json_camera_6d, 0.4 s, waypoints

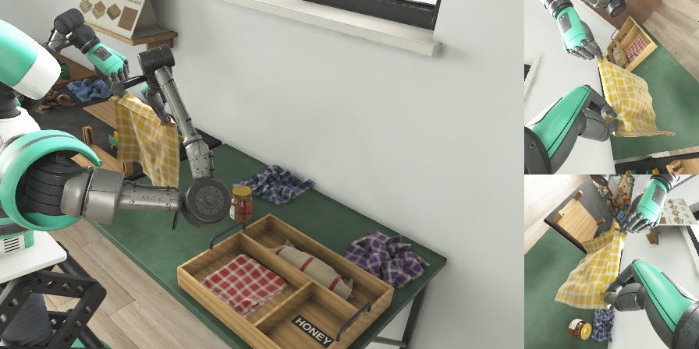R -252 -146 1224, 24 72 65, -56 -45 70, 0, tips 15 41 125, 17 53 126, 7 45 63, -10 43 56, -22 42 51. L -405 -230 1347, 13 67 73, -83 -33 45, 0, tips 16 -40 123, 17 -55 124, 7 -45 63, -10 -42 56, -22 -42 51. Base. Camera 888, 5 -85 -52
{"right": {"position": [-0.252, -0.146, 1.224], "rotation": [-0.793, 0.531, -0.297, -0.560, -0.447, 0.697], "gripper": 0.000, "thumb": [0.015, 0.041, 0.125], "index": [0.017, 0.053, 0.126], "middle": [0.007, 0.045, 0.063], "ring": [-0.010, 0.043, 0.056], "little": [-0.022, 0.042, 0.051]}, "left": {"position": [-0.405, -0.230, 1.347], "rotation": [-0.543, 0.667, -0.510, -0.829, -0.328, 0.453], "gripper": 0.000, "thumb": [0.016, -0.040, 0.123], "index": [0.017, -0.055, 0.124], "middle": [0.007, -0.045, 0.063], "ring": [-0.010, -0.042, 0.056], "little": [-0.022, -0.042, 0.051]}, "base": [0.000, 0.000, 0.000]}

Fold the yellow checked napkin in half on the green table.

{"right": {"position": [-0.283, -0.123, 1.202], "rotation": [-0.793, 0.454, -0.406, -0.595, -0.437, 0.674], "gripper": 0.000, "thumb": [0.017, 0.061, 0.117], "index": [0.020, 0.032, 0.117], "middle": [0.007, 0.045, 0.063], "ring": [-0.010, 0.043, 0.056], "little": [-0.021, 0.042, 0.051]}, "left": {"position": [-0.436, -0.207, 1.326], "rotation": [-0.588, 0.563, -0.581, -0.805, -0.341, 0.485], "gripper": 0.000, "thumb": [0.017, -0.053, 0.118], "index": [0.019, -0.043, 0.120], "middle": [0.006, -0.044, 0.063], "ring": [-0.010, -0.042, 0.056], "little": [-0.021, -0.041, 0.051]}, "base": [0.000, 0.000, 0.000]}
